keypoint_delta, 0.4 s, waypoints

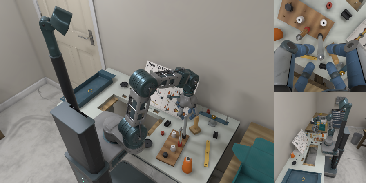R 215 980 935, 0 100 1, 73 -1 68, 44, tips 0 -31 157, 32 0 157, 0 32 157, -33 0 157. Base. Camera 1206, -4 65 76, 100 7 0

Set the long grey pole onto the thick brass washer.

R499549500515501513488501488t500509496i488500495m500487495r513500495 B500500500
